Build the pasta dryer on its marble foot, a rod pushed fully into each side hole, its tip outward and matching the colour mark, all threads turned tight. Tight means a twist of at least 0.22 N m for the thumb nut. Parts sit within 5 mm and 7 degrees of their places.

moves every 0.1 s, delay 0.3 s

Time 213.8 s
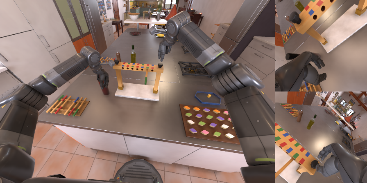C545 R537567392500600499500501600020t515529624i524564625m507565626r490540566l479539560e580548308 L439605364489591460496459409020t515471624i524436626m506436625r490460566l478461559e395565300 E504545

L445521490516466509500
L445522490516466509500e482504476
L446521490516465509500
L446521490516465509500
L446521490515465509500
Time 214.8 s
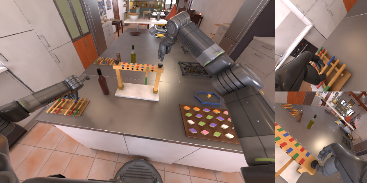C545 R537567393500600499500501600020t515529624i524564625m507565626r490540566l479539560e580548308 L382629356487599497593511464020t515471624i524436626m506436625r490460566l478461559e377573278 E504545

L499499499
hold
hold
hold
hold
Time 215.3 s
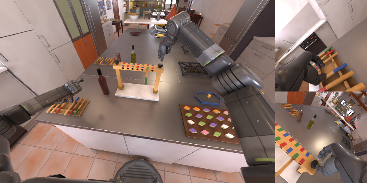C545 R537567393500600499500501600020t515529624i524564625m507565626r490540566l479539560e580548308 L372633355481598503597519486020t515471624i524436626m506436625r490460566l478461559e377575277 E504545

L503498500
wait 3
L502510498
L502522498500499500500e505506505
L502526498
L501520499
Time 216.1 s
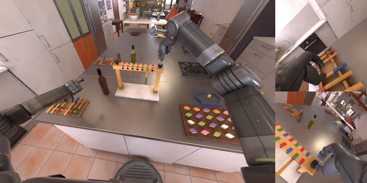C545 R537567393500600499500501600020t515529624i524564625m507565626r490540566l479539560e580548308 L373633355481598503597519486020t515471624i524436626m506436625r490460566l478461559e378576277 E504545

L501512498
hold
L501500499
hold
Lt499496500i500507499m500504500
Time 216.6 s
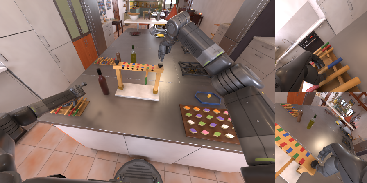C545 R537567393500600499500501600020t515529624i524564625m507565626r490540566l479539560e580548308 L373643355481598503597519487020t515471624i524436626m506436625r490460566l478461559e379578279 E504545

hold
Lt500496500i500506499m500504500
Lt500496500i499500500m500505500
Lt500496500
Lt500501500m500502500
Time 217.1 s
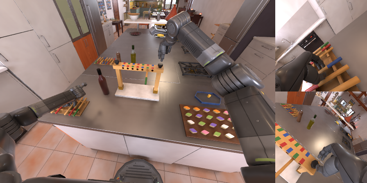C545 R537567393500600499500501600020t515529624i524564625m507565626r490540566l479539560e580548308 L373643355481598503597519486013t515467624i524441625m506438625r490460566l478461559e379579279 E504545

Lt501496498i500503499
Lt501491497i500505499m500504498r500500497l501500498
Lt501487496i499507498m499506497
Lr500500497l501500497
Lt501488496r500500497
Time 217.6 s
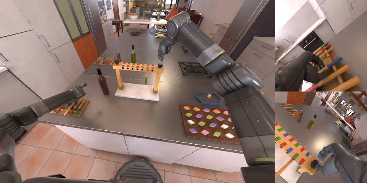C545 R537567393500600499500501600020t515529624i524564625m507565626r490540566l479539560e580548308 L373643355481598503597519486009t515465624i524441625m506441626r490460566l478461559e379579279 E504545

Lm500506497r500500497l501500498
Lr500500497l500500498
Lr500500497l500500498
hold
L501497499r500499498l500499498
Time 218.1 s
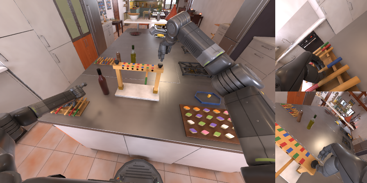C545 R537567393500600499500501600020t515529624i524564625m507565626r490540566l479539560e580548308 L373643355481598503597519486007t515464624i523442625m506442625r490460561l479461555e379579279 E504545

L501493499
L501485499500501500500
L504473498500503500500r499499499l500499499
L508462496500506500500
L517453493500513500500
L526446491500521500500r500499499l500499499
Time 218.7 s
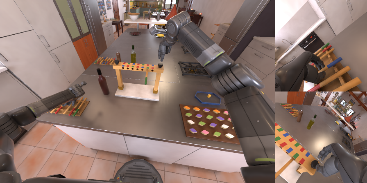C545 R537567393500600499500501600020t515529624i524564625m507565626r490540566l479539560e580548308 L373640355481598503597519485007t515464624i523442625m506442625r490459558l479459552e379578278 E504545

L532444489500527500500
L536442488500530500500
L537443487500531500500r500498499
L537442487500531500500
L536442488500531500500e490478481
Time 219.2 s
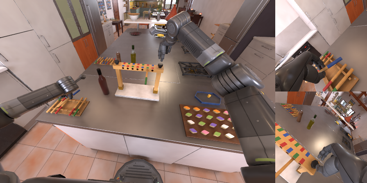C545 R537567392500600499500501600020t515529624i524564625m507565626r490540566l479539560e580548308 L384615351483598509587519456007t515464624i523442625m506442625r490458556l478458551e372568271 E504545

L537442488500531500500
L537442488500531500500
L537442488500531500500
L537443489500531499500
L539446490500532499500
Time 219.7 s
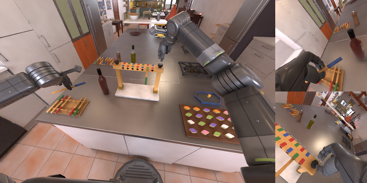C545 R537567393500600499500501600020t515529624i524564625m507565626r490540566l479539560e580548308 L405584346490598517547520414007t515464624i523442625m506442625r490457556l478458551e366556260 E504545

L546457493500532500500
L553470497500532500500
Re499500500 L561485501499531500500e513498532
L566494503500531500500
L568498504500531500500
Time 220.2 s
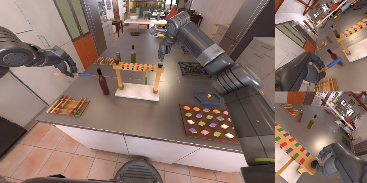C545 R537567393500600500500500600020t515529624i524564625m507565626r490540566l479539560e580548309 L423562342499598520501520402007t515464624i523442625m506442625r490457556l478458551e367553263 E504545

L567499505500530499500
L568499505500530499500
L568499504500531500500
L568499504500531500500
L568499505500531500500e545502541
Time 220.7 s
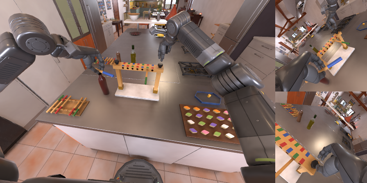C545 R537567393500600499500501600020t515529624i524564625m507565626r490540566l479539560e580548308 L457559344509598517450519416007t515464624i523442625m506442625r490457556l478458551e377553282 E504545

L568499505501531499500e549501538
L564501507501531500500
L553509513501531500500
L538521522500531500500
L518533532500530499500
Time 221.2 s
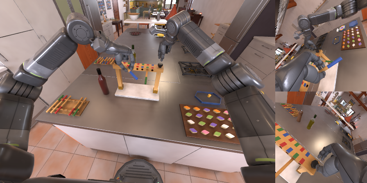C545 R537567392500600499500501600020t515529624i524564625m507565626r490540566l479539560e580548308 L491559347516598510413519454007t515464624i523442625m506442625r490457556l478458551e397555303 E504545

L505541537501528499500
L498544533501522499500
L497541523501515500500
L497530511501508500500
L499518502
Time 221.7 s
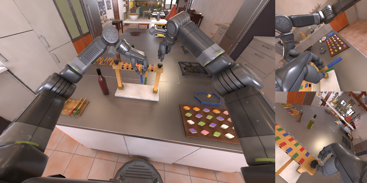C545 R537568392500600499500501600020t515529624i524564625m507565626r490540566l479539560e579548308 L504574361519598500402519503007t515464624i523442625m506442625r490457556l478458551e420562314 E504545

L499507499
hold
hold
hold
hold
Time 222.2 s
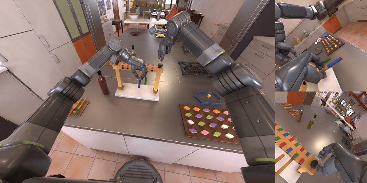C545 R537567392500600500500500600020t515529624i524564625m507565626r490540566l479539560e580548308 L503586366520598498403520513007t515464624i523442625m506442625r490457556l478458551e427567315 E504545

hold
hold
L499498498
hold
L499499498
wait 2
L500499499
L500499501498502501500
L501499503497503501500
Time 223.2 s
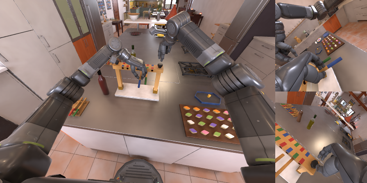C545 R537567392500600499500501600020t515529624i524564625m507565626r490540566l479539560e580548308 L503586366519598499403519513007t515464624i523442625m506442625r490457556l478458551e426567315 E504545

L502499504t501489497i499507498
L501499505499501501500
L501499505
L501499504
L500499504
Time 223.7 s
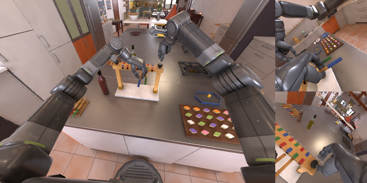C545 R537567392500600499500501600020t515529624i524564625m507565626r490540566l479539560e580548308 L503586367518598495403519515007t515465624i523442625m506442625r490457556l478458551e429566316 E504545

L500498505
L501498505
L501499505
L501499504
L501499504
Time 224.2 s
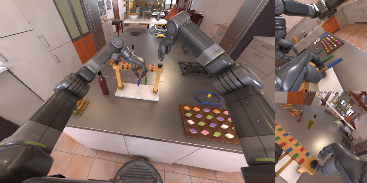C545 R537567392500600499500501600020t515529624i524564625m507565626r490540566l479539560e580548308 L503586370518598495403518516007t515465624i524443625m506442625r490457556l478458551e433564317 E504545

L501498504
L501499505
L501499504
L500499504
hold
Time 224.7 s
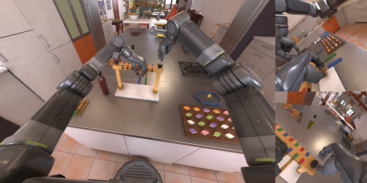C545 R537567392500600499500501600020t515529624i524564625m507565626r490540566l479539560e580548308 L504586373518598495403518515007t515465624i524443625m506442625r490457556l478458551e437561317 E504545

L500499498
L500499497
hold
hold
Lt501494498i499503499m500502499
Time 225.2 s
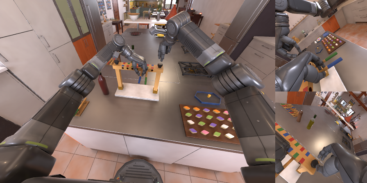C545 R537567392500600499500501600020t515529624i524564625m507565626r490540566l479539560e580548308 L504586375518598495403518516007t515465624i524443625m506442625r490457556l478458551e440560318 E504545

Lt501500500i500500501m500501500
Lt500501500i500499500m500499500
Lt500501500i500498500m500498500
Lt500502500m500497500
Lt500503500i500497500m500497500
Lt500504500i500496500m500497500r500501502l500501501
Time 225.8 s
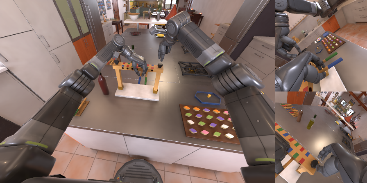C545 R537567392500600499500501600020t515529624i524564625m507565626r490540566l479539560e580548308 L504586375518598495403518515011t515467625i524441626m506441625r490457556l478458551e439560317 E504545

Lr500504504l501502505
Lt500501500m500498500r500501505l500501503
Lr500501503l501502505
Lr500499504l501501504
hold
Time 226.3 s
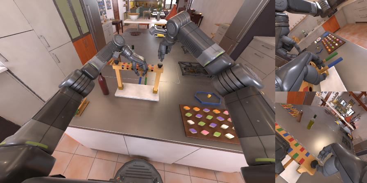C545 R537567392500600499500501600020t515529624i524564625m507565626r490540566l479539560e580548308 L504586375518598495403518515019t515471625i523437626m506437625r490459559l478459554e439560317 E504545

Lr500500503l500500502
L499498498l500500502
L499495498r500500502
L500490498r500501502
L497483498500499500500
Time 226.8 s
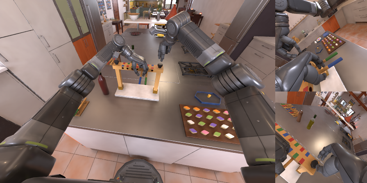C545 R537567392500600499500501600020t515529624i524564625m507565626r490540566l479539560e580548308 L504586375518598495403518515019t515471625i523436626m506436625r490459564l479461559e439560317 E504545

L493476497500496500500
L480475496499490501500e473492498
L463482495498481503500
L447491493498474504500
L438496492497470504500
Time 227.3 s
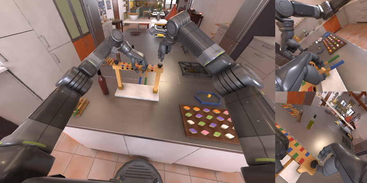C545 R537567392500600499500501600020t515529624i524564625m507565626r490540566l479539560e579548308 L501577374517598495402518509019t515471625i524436626m506436625r490460566l479461560e434557317 E504545

L434499491497467504500
L435499491496466505500
L437499491496466505500e448497468
L436498492496466505500e454491468
L436499492496467505500
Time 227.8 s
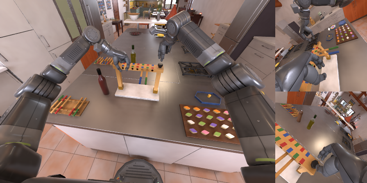C545 R537567392500600499500501600020t515529624i524564625m507565626r490540566l479539560e580548308 L474575372512599498408511463019t515471625i523436626m506436625r490460566l479461560e408560309 E504545

L436499493496467505500
L437501493497466506500
L438504493497466506500
L440512493497466506500
L443521493497467505500
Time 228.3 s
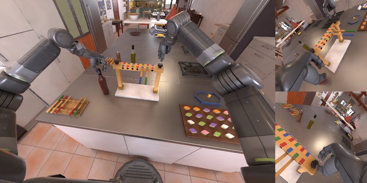C545 R537567392500600499500501600020t515529624i524564625m507565626r490540566l479539560e580548308 L441575368505600497444500417019t515471625i523436626m506436625r490460566l479461560e385558292 E504545

L446530493498466505500
L448535493501466504500
L449537493504467504500
L448538493506467505500e488505476
L449538493506466505500e492502483
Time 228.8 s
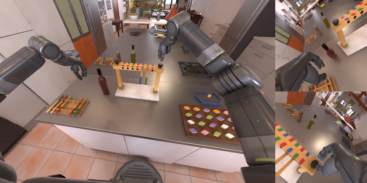C545 R537567393500600499500501600020t515529624i524564625m507565626r490540566l479539560e580548308 L411586365499600494500494400019t515471625i523436626m506436625r490460566l479461560e375558279 E504545

L448538493505466504500e495505488
L449537493505466504500
L449537493505466504500
L449537494505466505500
L449538494505466505500
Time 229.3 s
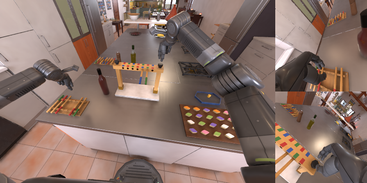C545 R537567393500600499500501600020t515529624i524564625m507565626r490540566l479539560e580548308 L384606362494600500556504417019t515471625i523436626m506436625r490460566l479461560e370560268 E504545

L450537494505467505500
L452535494505469504500
L460530494505473503500
L472520496503481503500
L485510497502489502500
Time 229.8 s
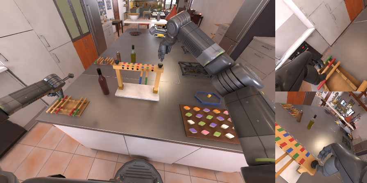C545 R537567393500600500500500600020t515529624i524564625m507565626r490540566l479539560e580548308 L357625359485599503592515463019t515471625i523436626m506436625r490460566l479461560e372567270 E504545

L495503498501495501500
hold
hold
hold
hold
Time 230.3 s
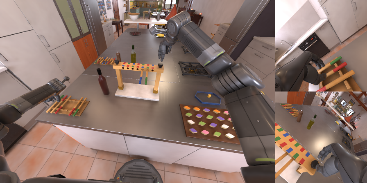C545 R538567392500600499500501600020t515529624i524564625m507565626r490540566l479539560e580548308 L346633358482598503597519487019t515471625i523436626m506436625r490460566l479461560e375572275 E504545

R501499499
hold
L502498500
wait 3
L500508499e503502505
L500518499500500501500e505505505
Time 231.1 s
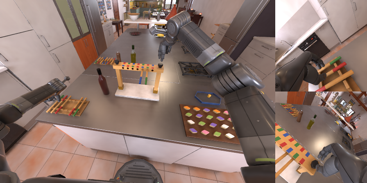C545 R538567393500600499500501600020t515529624i524564625m507565626r490540566l479539560e580548308 L347633358482598503597519486019t515471625i523436626m506436625r490460566l479461560e376572275 E504545

L501523498e506509507
L502520499e506510505
L501511499e504506504
L501504499
hold
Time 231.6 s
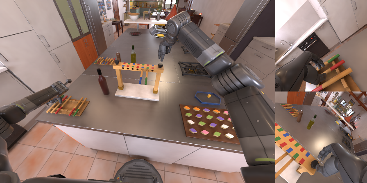C545 R537567393500600500500500600020t515529624i524564625m507565626r490540566l479539560e580548308 L346640358481598503597519486019t515471625i523436626m506436625r490460566l479461560e377574277 E504545

hold
Lt500496500i500504500m500502501
Lt500494500i500506500m500504501
L501499499t500494500i500506500m500505500
Lt500495500i500507500m500506500
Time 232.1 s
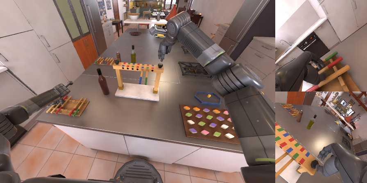C545 R538568393500600499500501600020t515529624i524564625m507565626r490540566l479539560e580548308 L346643358481598503597519486019t515470625i523436626m506436625r490460566l479461560e378576277 E504545

Lt500500499i500502499m500506499
Lt500497499i500503499m500501499
Lt501491497i499505498m500502498r500500499l500500499
Lt501485496i499506498m499503498r500500497l500500497
Lt501484495i498508498m499505498l501500497
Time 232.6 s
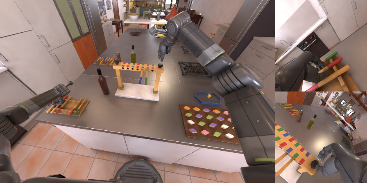C545 R537568393500600499500501600020t515529624i524564625m507565626r490540566l479539560e580548308 L346643358481598503597519486009t515467625i524443626m507443626r490460566l479461560e378576278 E504545

Li498508497r500500497
Lm500506498r500500497l501499498
Lr500500497l500500498
Lr500500497l500500498
Lr500500497l500500498
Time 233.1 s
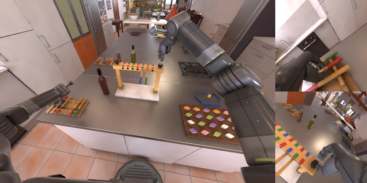C545 R537568393500600499500501600020t515529624i524564625m507565626r490540566l479539560e580548308 L346644358481598503597519486007t515465624i524443626m506442625r490460562l479460556e378576277 E504545

L500495499
L501489499r500499498l500499498
L503480498500501500500
L506469497500503500500
L514460494500508500500t502486495r499499499l500499498
L527454492500515500500
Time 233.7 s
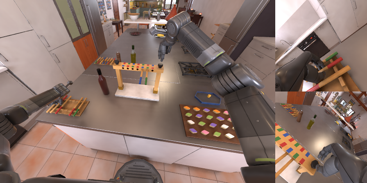C545 R537568393500600499500501600020t515529624i524564625m507565626r490540566l479539560e580548308 L346642358481598503597519486007t515465624i524443626m506442625r491460558l479460553e377575277 E504545

L537453489500521500500
L543452487500525500500r500499499
L546451486500527500500
L548451486500528500500
L547451487500527499500
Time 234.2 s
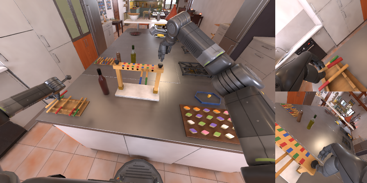C545 R538568393500600499500501600020t515529624i524564625m507565626r490540566l479539560e580548308 L356623356481598506593520468007t515465624i524443626m506442625r490458557l478458551e371567268 E504545

L547451487500527499500
L547451487499528500500
L547451487499528500500
L547451487500528500500
L547451487500527499500
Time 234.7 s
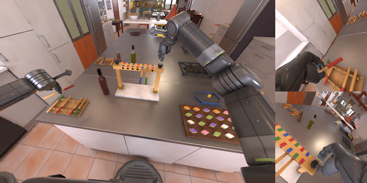C545 R538568393500600499500501600020t515529624i524564625m507565626r490540566l479539560e580548308 L379599350486598514568520430007t515465624i524443626m506442625r490458556l478458551e365557255 E504545

L548456488500527499500
L552464491500528499500
Re499500499 L558475495500528500500e505498520
L564486498500528500500
L567494500500527500500
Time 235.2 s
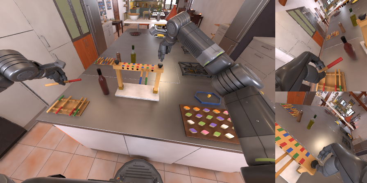C545 R537568393500600499500501600020t515529624i524564625m507565626r490540566l479539560e580548309 L402576344493598519528520406007t515465624i524443626m506442625r490458556l478458551e364554252 E504545

L568499501500527499500
L568499501500527499500
L567499501500527500500e521503542
L568499500500527500500e523502542
L568498501500527500500
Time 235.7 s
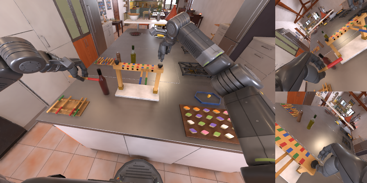C545 R537568393500600499500501600020t515529624i524564625m507565626r490540566l479539560e580549308 L434570344503598520482520404007t515465624i524443626m506442625r490458556l478458551e369555266 E504545

L567499501500527500500t503486496m499506497r500499500
L567498501500527499500
L567499501500527499500
L568499501500527500500
L568499501500527500500
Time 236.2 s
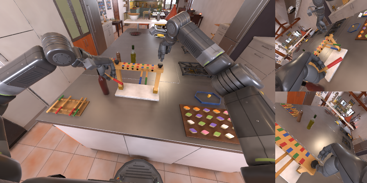C545 R537567393500600499500501600020t515529624i524564625m507565626r490540566l479539560e580548308 L468569345511598516439519423007t515465624i524443626m506442625r490458556l478458551e382556289 E504545

L568498500501527500500e553500533
L564500504501527499500
L557503510501527499500
L542510521500526500500
L524518535500526500500
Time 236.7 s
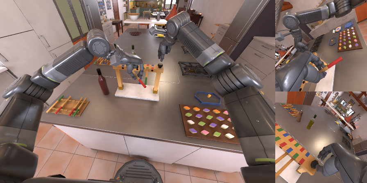C545 R537567392500600499500501600020t515529624i524564625m507565626r490540566l479539560e580548308 L502569346517598508411519459007t515465625i524443626m506443625r490457556l478458551e405558308 E504545

L509525539501522499500
L501530533501516499500
L498527520501510500500
L498520508
L498511501
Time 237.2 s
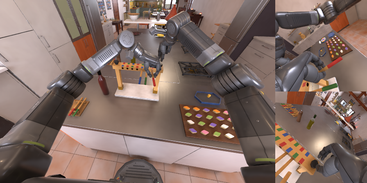C545 R537568392500600499500501600020t515529624i524564625m507565626r490540566l479539560e579548308 L520578360519598499402519505007t515465625i524443626m506443625r490457556l478458551e434562317 E504545

hold
hold
hold
hold
hold
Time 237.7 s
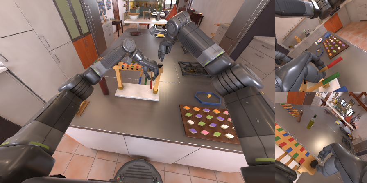C545 R537567392500600500500500600020t515529624i524564625m507565626r490540566l479539560e580548308 L520586363519598499402519512007t515465625i524443626m506443625r490457556l478458551e437565317 E504545

hold
L498499498
hold
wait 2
Lt501486495
L501499500499502500500
